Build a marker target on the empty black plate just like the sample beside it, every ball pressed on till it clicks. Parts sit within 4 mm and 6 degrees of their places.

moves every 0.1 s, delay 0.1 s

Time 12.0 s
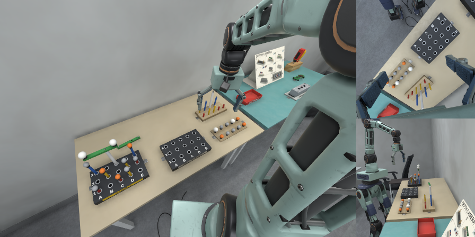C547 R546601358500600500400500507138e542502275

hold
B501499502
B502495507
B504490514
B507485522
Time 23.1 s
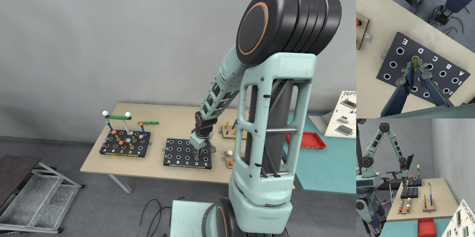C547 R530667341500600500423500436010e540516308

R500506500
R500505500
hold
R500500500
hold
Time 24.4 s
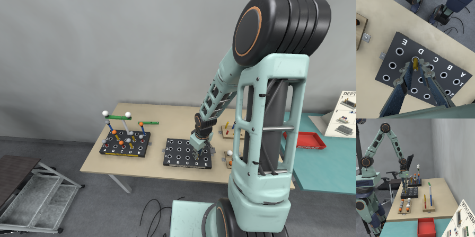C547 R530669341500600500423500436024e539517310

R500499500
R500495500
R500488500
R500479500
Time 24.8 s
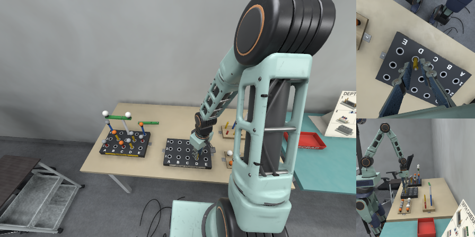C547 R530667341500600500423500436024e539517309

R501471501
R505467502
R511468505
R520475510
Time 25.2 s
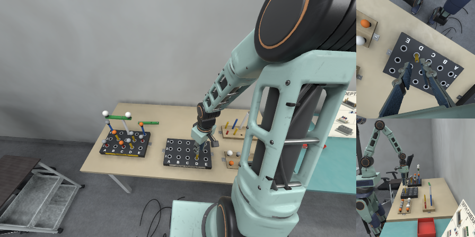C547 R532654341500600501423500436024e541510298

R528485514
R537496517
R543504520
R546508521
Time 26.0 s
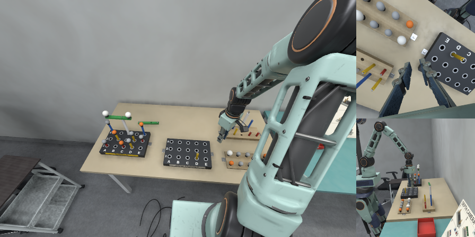C547 R566653357499600500423499436024e557514301

R547508521
R547509522
R547509522
R547509522
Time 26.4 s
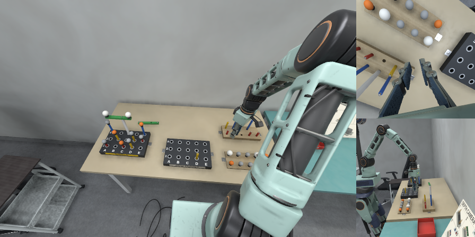C547 R587656366499600500423499436024e568522308

R547509522
R547509521
R545509520
R538509518
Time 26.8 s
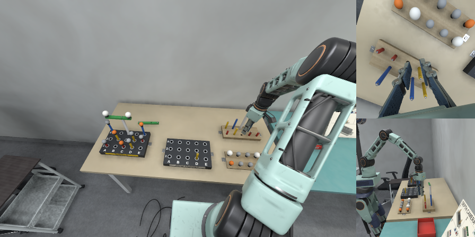C547 R608660376499600500423499436024e579533314

R530510515
R522509511
R515508506
R507505503
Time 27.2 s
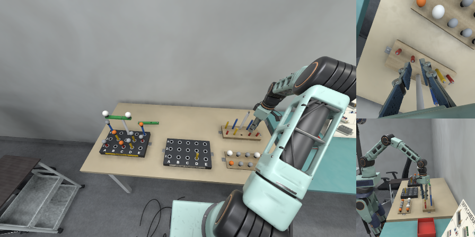C547 R620664381499600500423499436024e586543317

R501503501500499499500
hold
R500501500
hold
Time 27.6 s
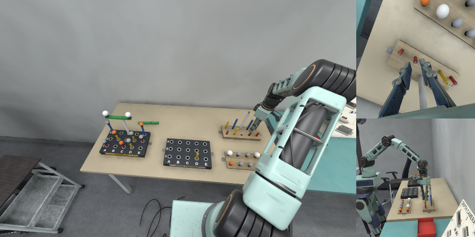C547 R621665382500600500424500435024e587545318

hold
R500505500
R500511500
R500517500
R500519500
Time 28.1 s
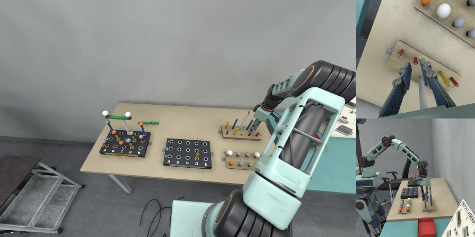C547 R621668382500600500424500435024e588547319

R500516500
R500510500
R500504500
hold
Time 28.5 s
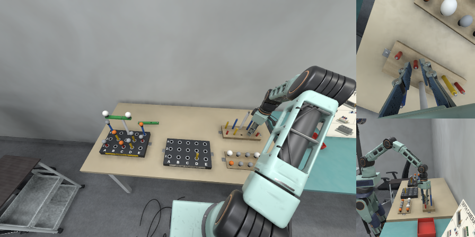C547 R621674382500600500424500435024e589551321

R500500500500500500475
hold
hold
hold
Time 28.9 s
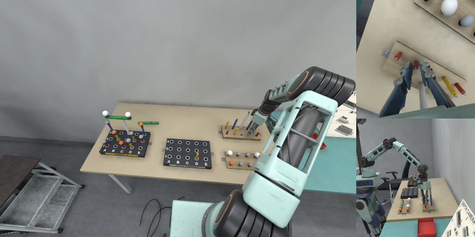C547 R621675382500600500424500435014e589551321

hold
hold
hold
R500496500
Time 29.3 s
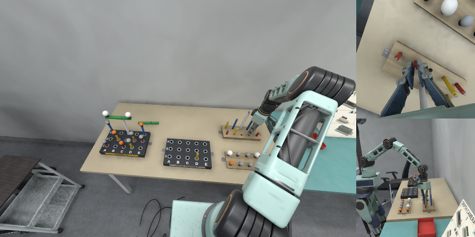C547 R621675382500600500424500435010e589551321

R500490500
R499480500
R498473499
R492471497
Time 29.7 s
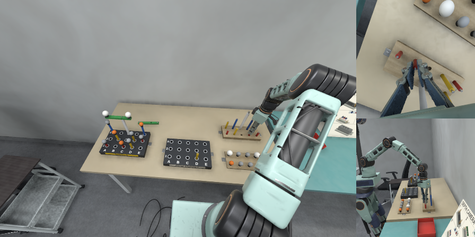C547 R621670382500600500424500435010e588548319

R484472494
R475479490
R466488487
R457497483
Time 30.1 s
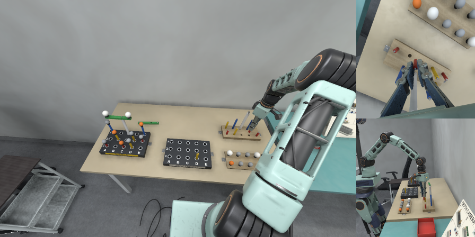C547 R614659379501600500424501435010e583537315

R452503481
R451505481
R452505481
R452505481
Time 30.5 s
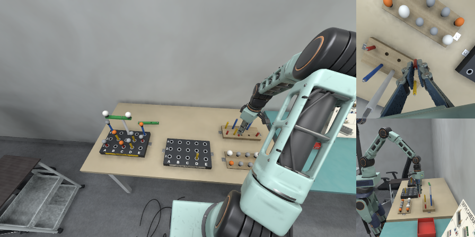C547 R594659371501600500424501435010e573528312

R451505480
R451505480
R451505480
R451505481
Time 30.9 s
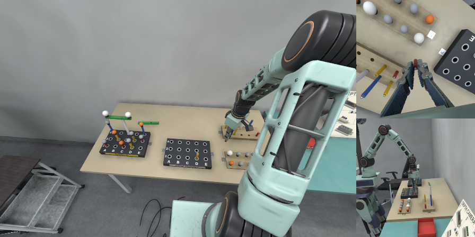C547 R573661363501600500424501435010e563522311

R452506482
R457507483
R466507486
R475508490500501501500
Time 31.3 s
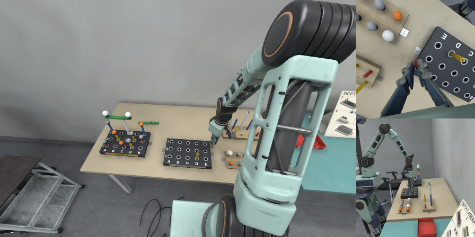C547 R552664355501600500424501435010e552519310

R484507494
R492505497
R497504498
hold
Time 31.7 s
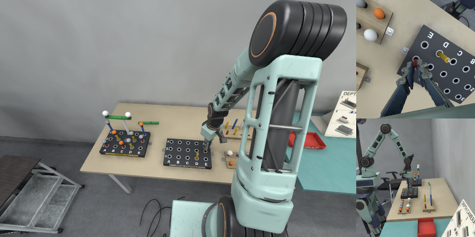C547 R544667352500600500423500436010e547519312

R500501500
hold
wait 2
R500501500
R501503500
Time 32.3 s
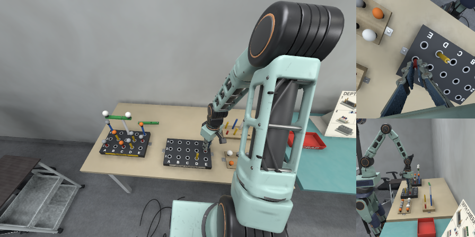C547 R544668352500600500423500436010e547520312

R501505500
R500506500
R500506500
R500505501
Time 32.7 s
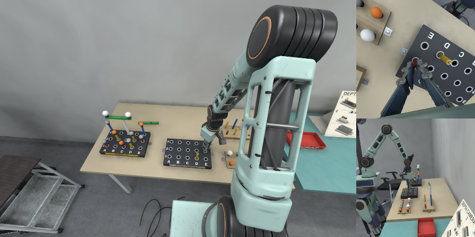C547 R544670352500600500423500436010e548521314

R500505500
R500506500
R500506500
R500505500
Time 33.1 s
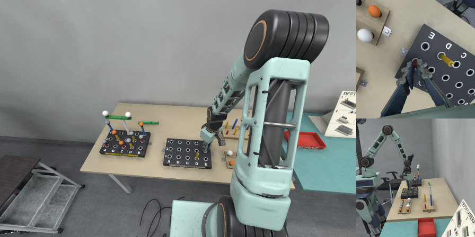C547 R544673352500600500423500436010e547523316

R500505500
R500506500
hold
R500500500
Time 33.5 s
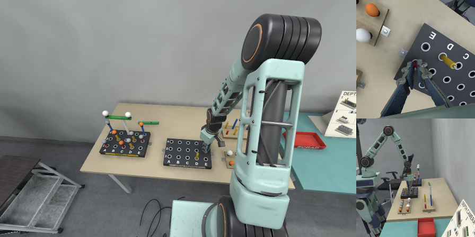C547 R544675352500600500423500436010e547524318

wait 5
R500500500500500500514
hold
hold
hold
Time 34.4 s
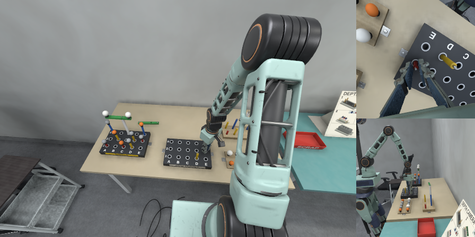C547 R544675352500600500423500436023e547524318

hold
R500497500
R500493500
R500485500
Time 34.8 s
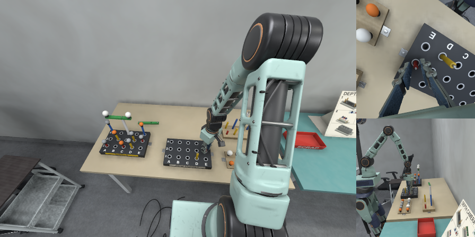C547 R544674352500600500423500436024e547524317

R501477501
R506472502
R512471504
R522475508
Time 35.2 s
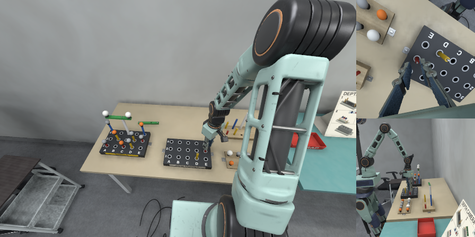C547 R546663353500600500423500436024e548518310

R531484511
R540492514
R546500515
R550503516
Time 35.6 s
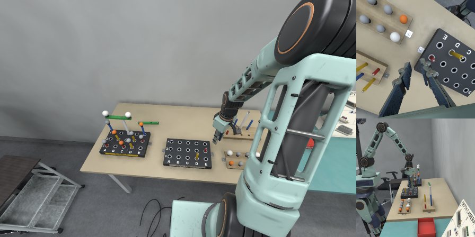C547 R561657358500600500423500436024e555516306

R550504516
R550504516
R549504516
R551504517
